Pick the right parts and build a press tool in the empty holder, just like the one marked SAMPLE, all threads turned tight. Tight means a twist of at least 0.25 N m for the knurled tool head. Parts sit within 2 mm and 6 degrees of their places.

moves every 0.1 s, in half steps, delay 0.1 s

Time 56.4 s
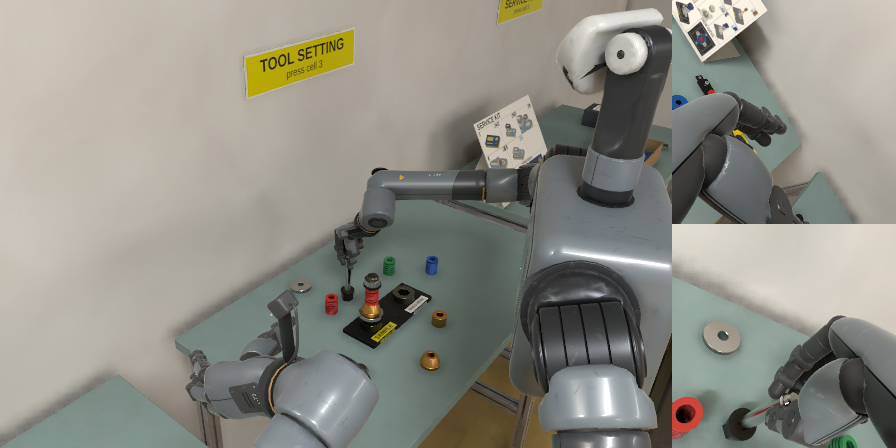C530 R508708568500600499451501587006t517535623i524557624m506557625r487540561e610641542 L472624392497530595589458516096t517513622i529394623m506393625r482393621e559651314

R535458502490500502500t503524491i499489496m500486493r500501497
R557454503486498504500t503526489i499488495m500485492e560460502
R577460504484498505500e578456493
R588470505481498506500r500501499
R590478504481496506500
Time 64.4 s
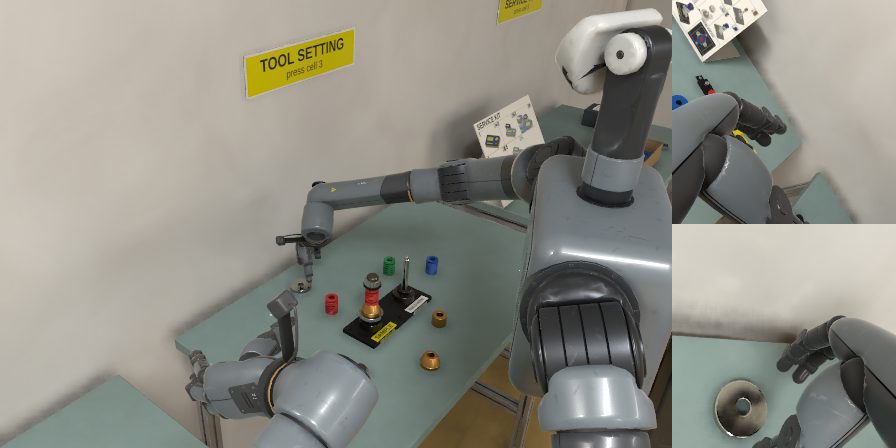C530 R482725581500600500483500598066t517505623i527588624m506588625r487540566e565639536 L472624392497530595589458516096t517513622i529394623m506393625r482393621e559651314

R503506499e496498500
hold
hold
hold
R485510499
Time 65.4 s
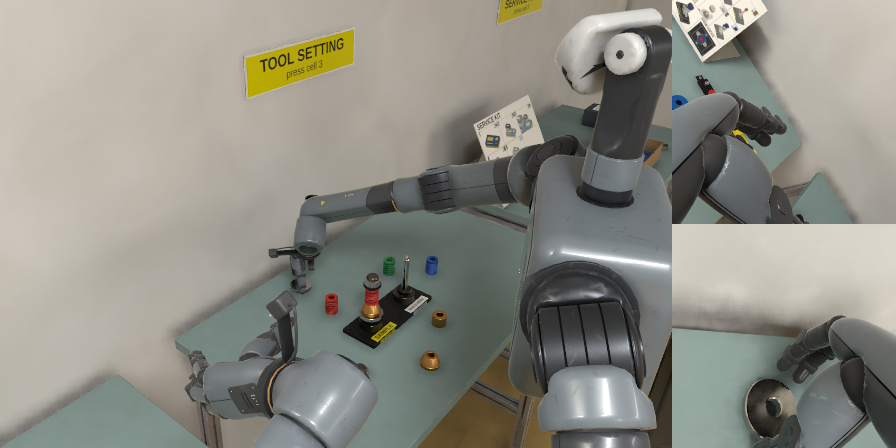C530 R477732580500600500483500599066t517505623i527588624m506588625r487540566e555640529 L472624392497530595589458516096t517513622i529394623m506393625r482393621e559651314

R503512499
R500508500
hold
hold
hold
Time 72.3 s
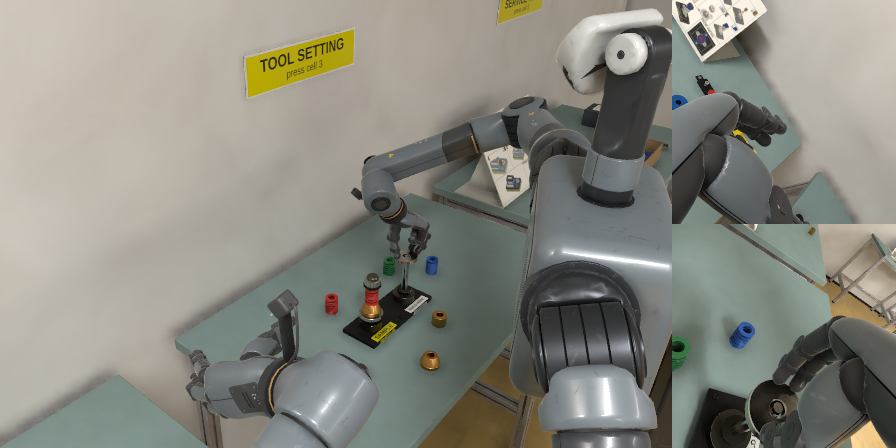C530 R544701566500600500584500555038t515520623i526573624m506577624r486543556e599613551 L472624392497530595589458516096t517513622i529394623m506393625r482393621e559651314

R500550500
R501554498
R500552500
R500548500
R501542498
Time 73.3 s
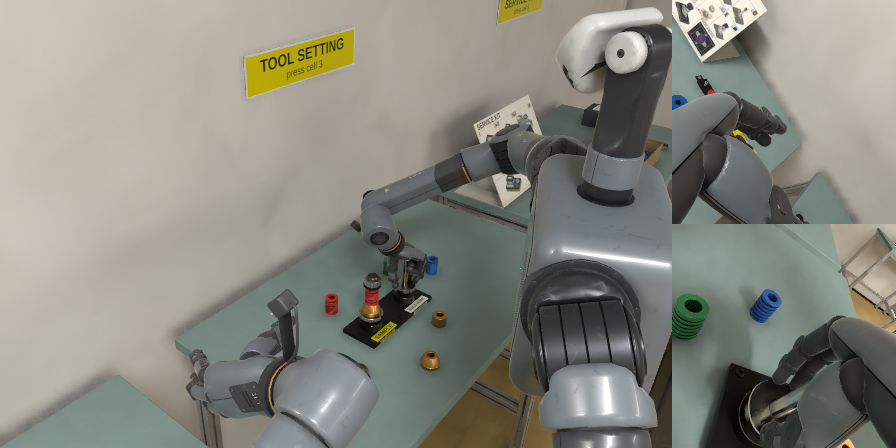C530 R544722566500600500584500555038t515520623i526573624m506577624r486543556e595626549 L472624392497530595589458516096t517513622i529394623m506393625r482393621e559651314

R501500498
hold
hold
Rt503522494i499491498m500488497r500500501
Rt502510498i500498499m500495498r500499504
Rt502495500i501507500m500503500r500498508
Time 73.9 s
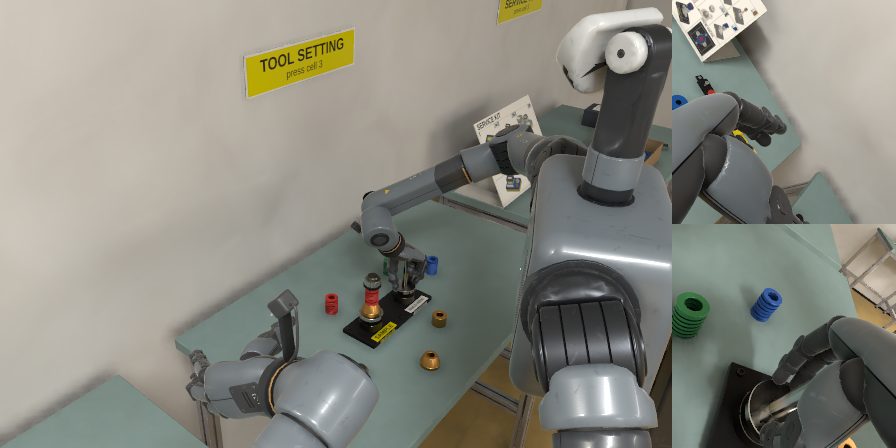C530 R544722566500600500584500555038t515521623i526573624m506577624r486543557e595626549 L472624392497530595589458516096t517513622i529394623m506393625r482393621e559651314

R500500500t501490500i501510500m500506500r500500507
R500500500t501488500i501511500m500507500r500500506
Rt500492500i500505500m500504500r500499503
hold
Rr500499501
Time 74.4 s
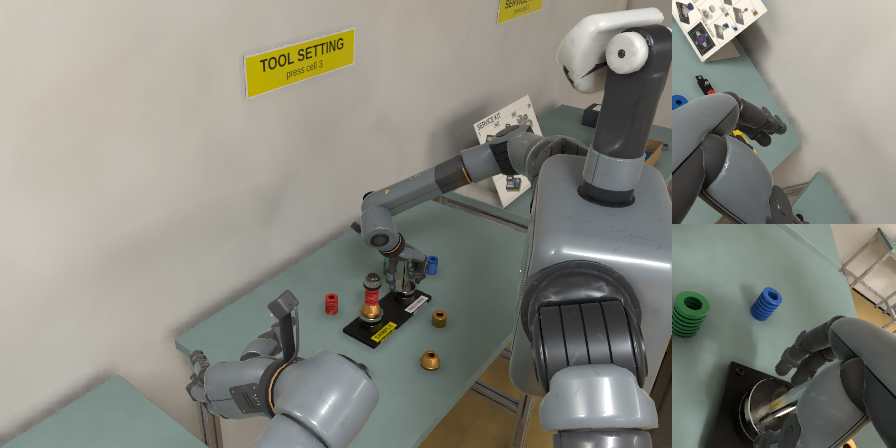C530 R544722566500600500584500555057t517510623i527583624m506584624r487540566e595626549 L472624392497530595589458516096t517513622i529394623m506393625r482393621e559651314

R500494500
R500482500t500501500
R500464500
R500446500
R500430500
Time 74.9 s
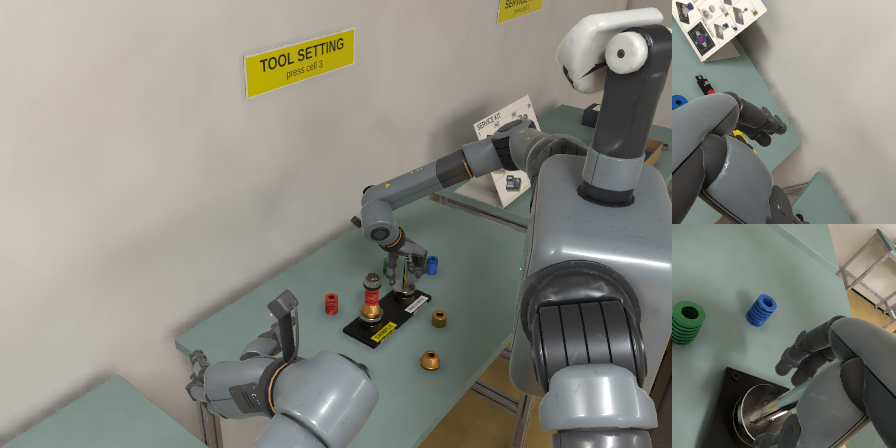C530 R544715566499600500584500555056t517510623i527583624m506583624r487540567e597621550 L472624392497530595589458516096t517513622i529394623m506393625r482393621e559651314

R500420500
R500420500
R500430500
R497452501
R499480502
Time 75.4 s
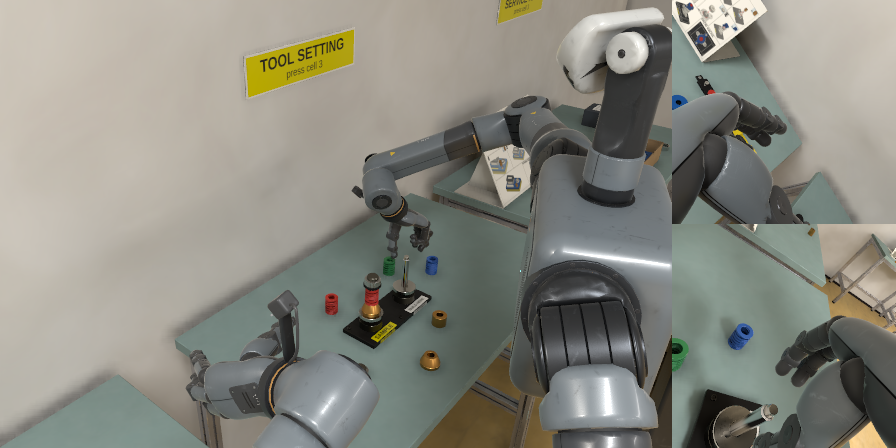C530 R544696566499600500584500555056t517511623i527583624m506583624r487540567e601610551 L472624392497530595589458516096t517513622i529394623m506393625r482393621e559651314

R500498500
hold
hold
Rt500499501i500501501m500499500
Rt500494501i501507501m500489497
Rt500486501i501514501m500469480
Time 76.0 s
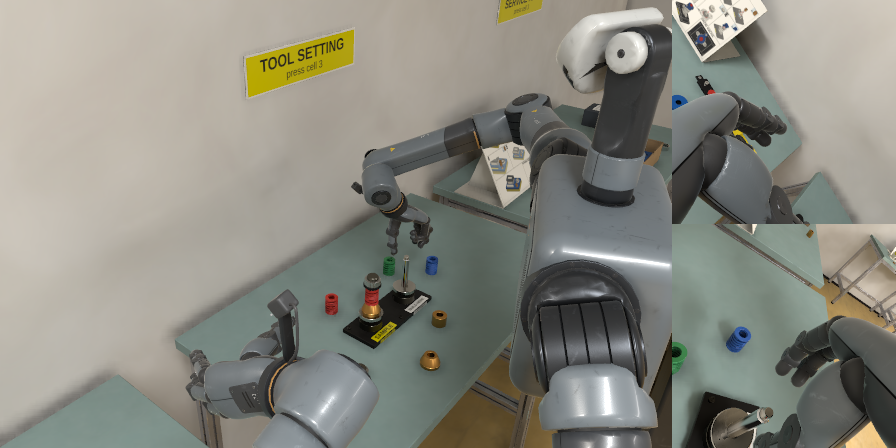C530 R544696566500600500584500555057t517510624i527584625m506583624r487540567e601610551 L472624392497530595589458516096t517513622i529394623m506393625r482393621e559651314

Rt500481499i502518499m500464462
Rt500483498i501512499m500474457
Ri501508498m500489474
hold
Rm500500495
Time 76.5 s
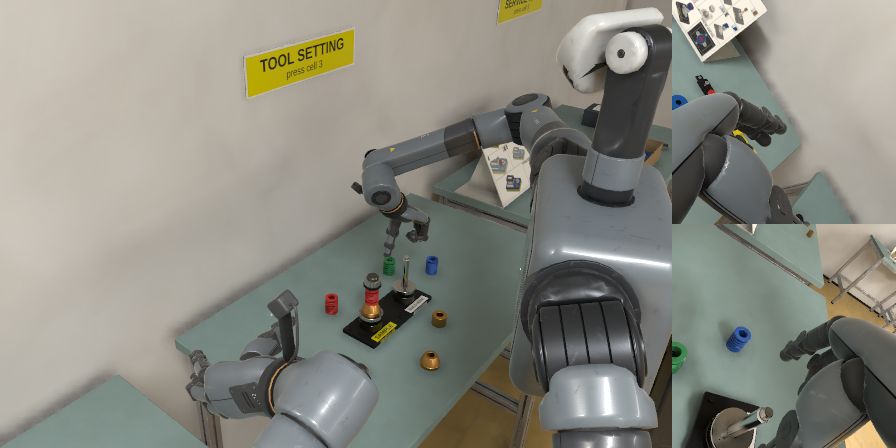C530 R544696566500600500584500555068t517489622i529603624m506544579r487540567e601610551 L472624392497530595589458516096t517513622i529394623m506393625r482393621e559651314

hold
hold
Rm500500499
hold
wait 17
R506494480504500502500t500509502i499492502
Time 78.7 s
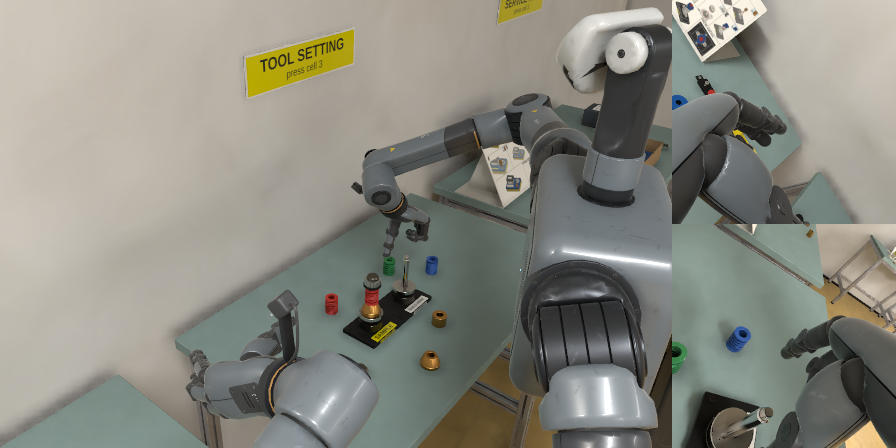C530 R544696566500600500584500555070t517488622i529605624m506544575r487540567e601610551 L472624392497530595589458516096t517513622i529394623m506393625r482393621e559651314

R512490456504500505500t500514502i498486502
R517492432508498506500t500516498i498485499
R520496414511498508500t500512495i499489496
R523504399513498509500t500510489i499491489
R526512394512498511500t500505493i500496493
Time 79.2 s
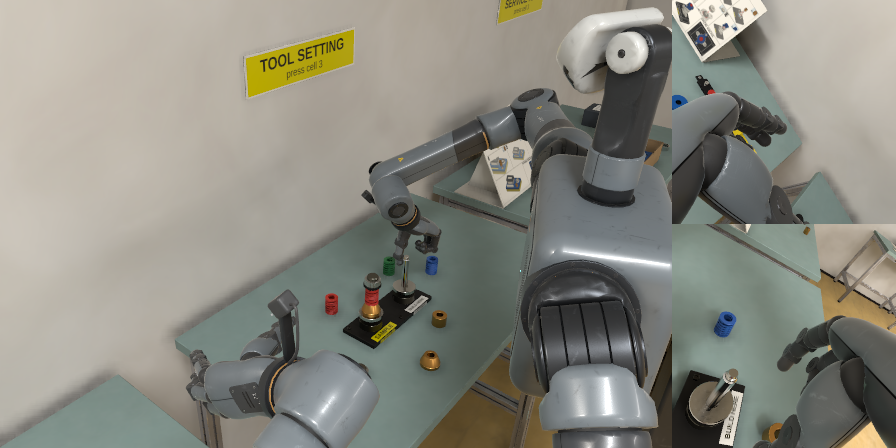C530 R549695547493599509583501556040t517508619i527585621m506544575r487540567e604608551 L472624392497530595589458516096t517513622i529394623m506393625r482393621e559651314

R527522392512498511500t500504493i500496493
R527530392512500511500t500501500i500499500
R525538396512500511500t500505499i499494499m500500498r500500498
R524544398512498511500t500501500i500499500m500499500r500501500e464586486
R523556404512498511500t501504499i500496499m500500499r500500499e447582481
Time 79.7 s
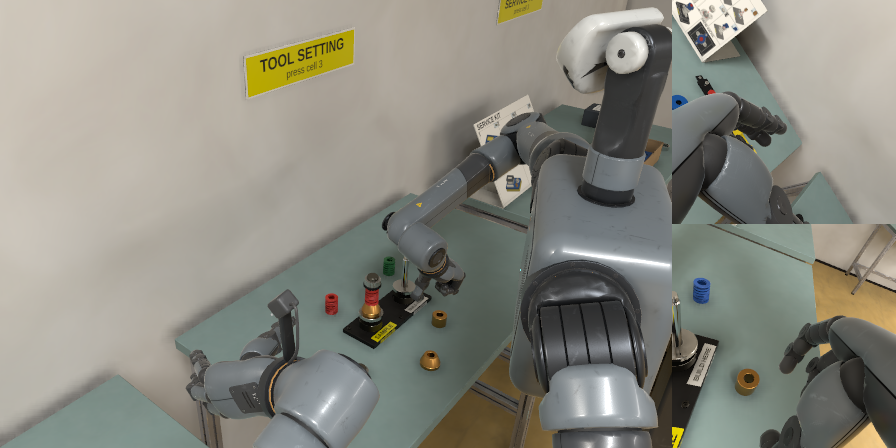C530 R556703518482596520582504557032t517513613i527579615m506544574r487540566e599624549 L472624392497530595589458516096t517513622i529394623m506393625r482393621e559651314

R520566415512498511500t501505499i500496499m500500497r500500497e434576475
R516572434511498508500m500500497r500500497e436566471
R513572455510498507500m500500497r500500497e443552470
R509560475508498506500t499495499i500505499m500500503r500500503e455532479
R504544488504500505500e465518484
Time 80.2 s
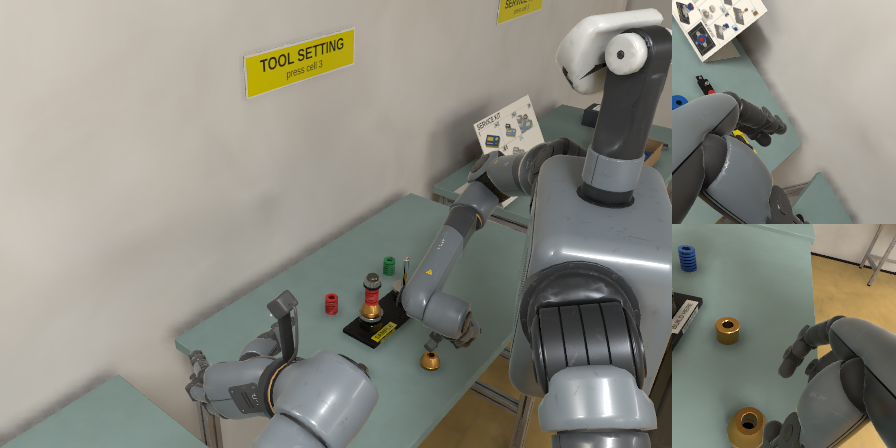C530 R559721503473592530580504559026t518517612i527576614m506544571r487540563e583641542 L472624392497530595589458516096t517513622i529394623m506393625r482393621e559651314

R502526496503500504500t499494499e478506491
R501514498e484500496
R500506500
hold
hold
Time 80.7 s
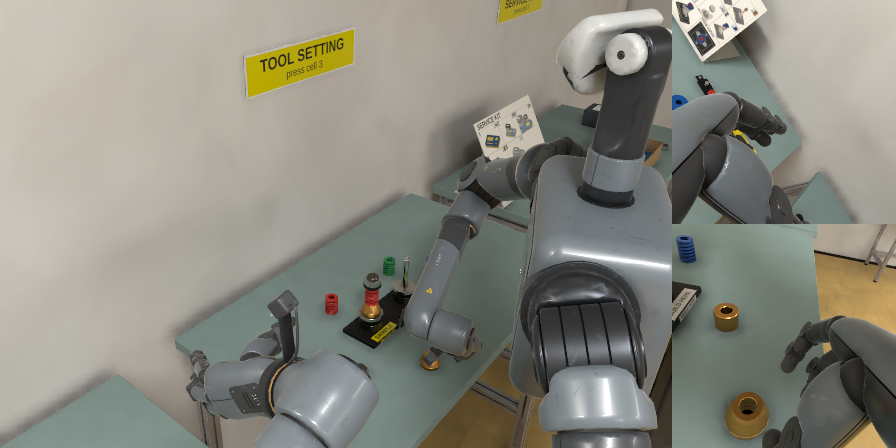C530 R560725502472591531580505559034t517511611i527581613m506544575r487540566e579642540 L472624392497530595589458516096t517513622i529394623m506393625r482393621e559651314

hold
R493514510e489496499
R486528518e476490499
R484530518e471490496
R484530517e473494495
R489532512e483502493
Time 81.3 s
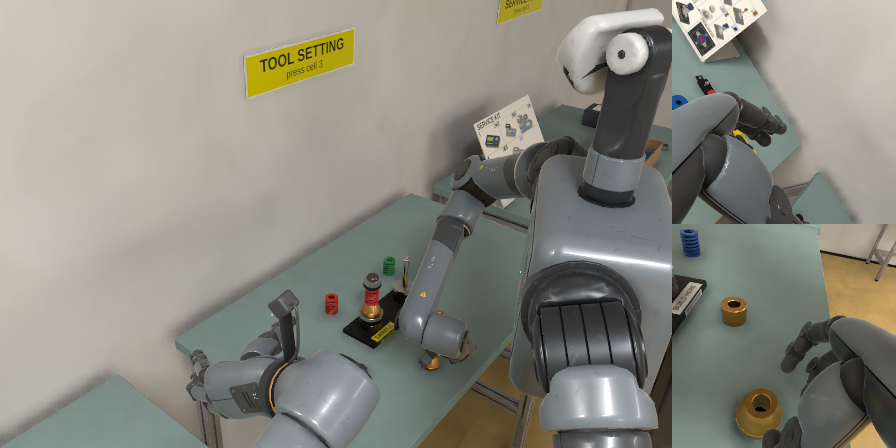C530 R557731506472591531580505559034t517511611i527581613m506544575r487540566e574640540 L472624392497530595589458516096t517513622i529394623m506393625r482393621e559651314

R495530506
R498524504
R501518503
R500512500
R501506498
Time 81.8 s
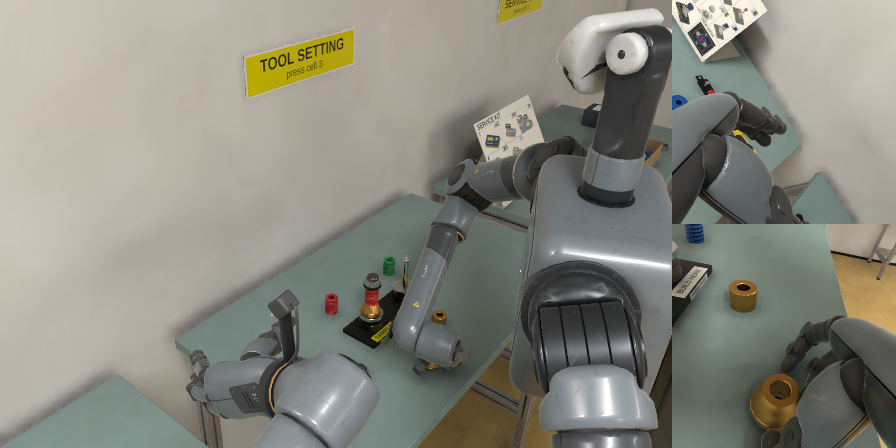C530 R556738507472591531580505559034t517511611i527581613m506544575r487540566e573642538 L472624392497530595589458516096t517513622i529394623m506393625r482393621e559651314

R500506500
hold
R500504500t499500501
hold
Rt499503497i500497496
Rt500505497i500495496
hold
Rt500504499i500496499
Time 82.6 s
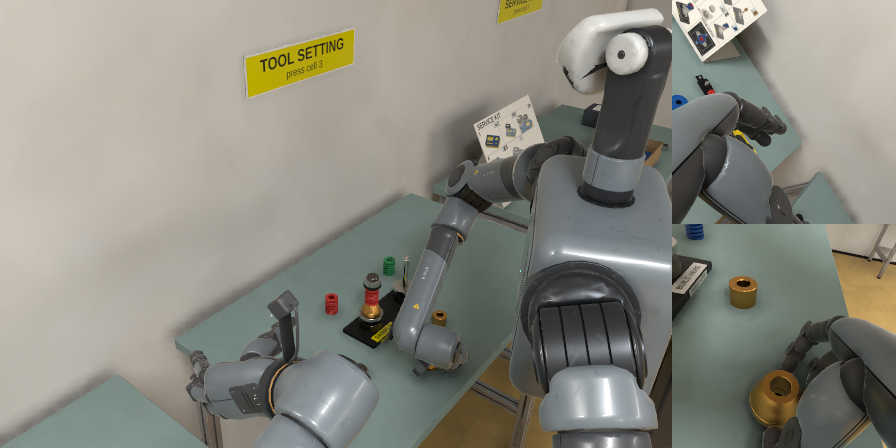C530 R556738507472591531580505559029t517515609i527577609m506544575r487540566e573642538 L472624392497530595589458516096t517513622i529394623m506393625r482393621e559651314

Rt500502499i500495500
Rt500501499i500495500
Ri500498500
Rt500507499i500495498m500500499r500500499
Rt501513497i499489495m500500497r500500497
Rt501518496i499485493
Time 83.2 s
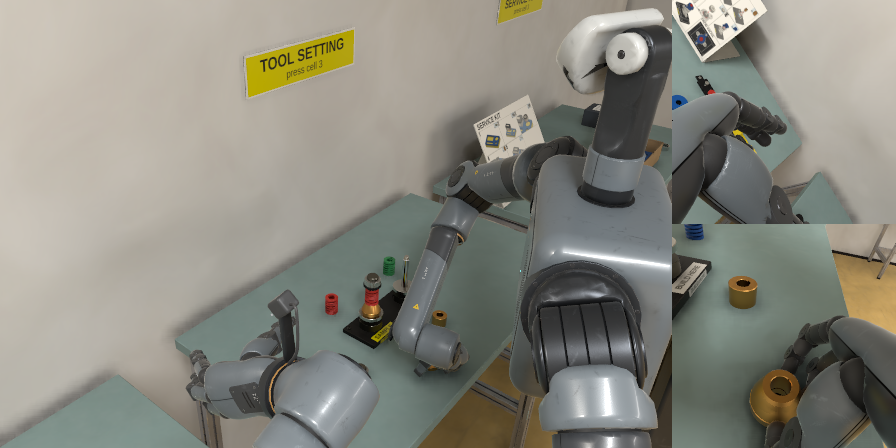C530 R556738507472591531580505559024t517517608i526573609m506544574r487540566e573642538 L472624392497530595589458516096t517513622i529394623m506393625r482393621e559651314

Rm500500497r500500497
Rt502519495i499483493m500500497r500500497
Rm500500497
Rm500500497r500500497
Rm500500497r500500497
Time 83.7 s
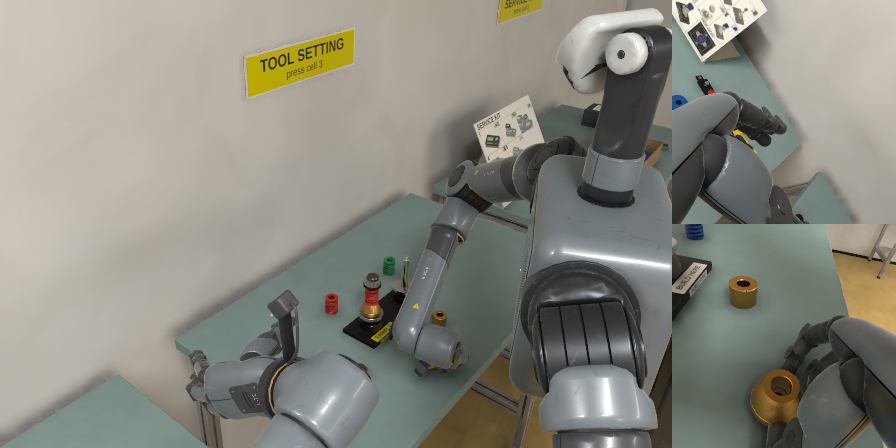C530 R555738507471591531580505559024t517518608i526573609m506544569r487541561e573642538 L472624392497530595589458516096t517513622i529394623m506393625r482393621e559651314

hold
Rm500500497r500501497
hold
R502496501
R502492501m500501498r500501499
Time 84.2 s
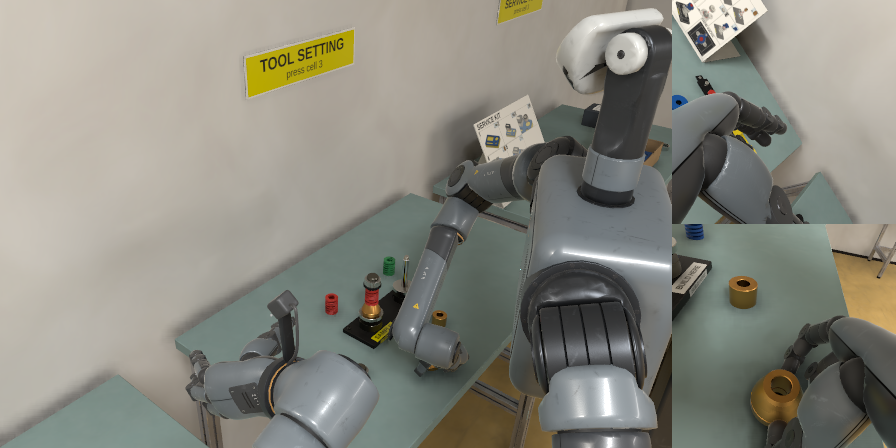C530 R556738507472591531580505559024t516518608i526573609m506544565r487542557e573642538 L472624392497530595589458516096t517513622i529394623m506393625r482393621e559651314

R499482502
R497472501
R498456504
R501438512
R499420527
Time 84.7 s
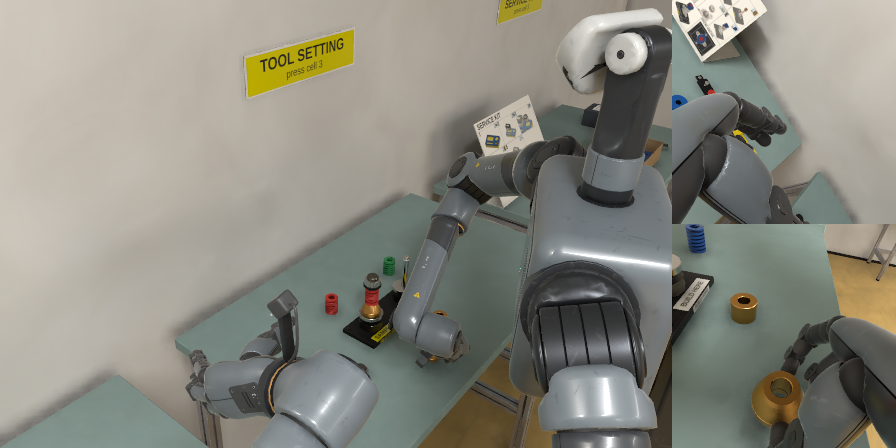C530 R556728508472591531580505559024t515518608i526572609m506545564r486542556e574636542 L472624392497530595589458516096t517513622i529394623m506393625r482393621e559651314

R498408542
R499410558
R499422572
R498434585t506518494r500501500
R499444592
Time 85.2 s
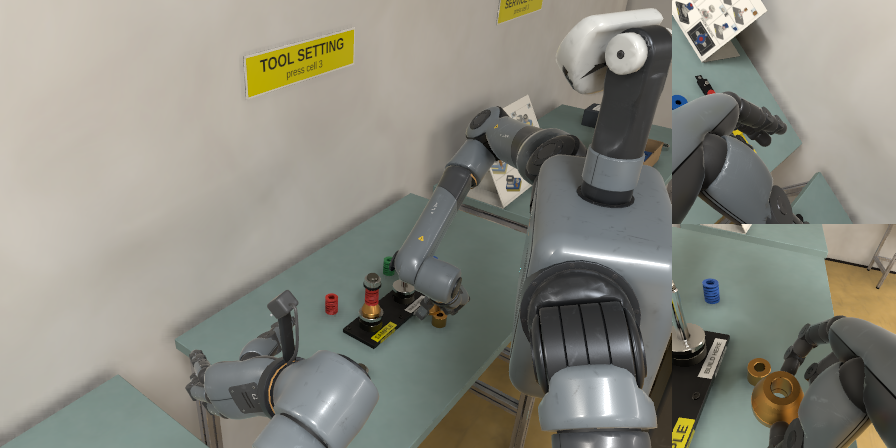C530 R555706525472591531580505560024t515518608i526572609m506545564r486543556e587612551 L472624392497530595589458516096t517513622i529394623m506393625r482393621e559651314

R498458598
R499470601
R499480597502502501500
R499488583
R499494563
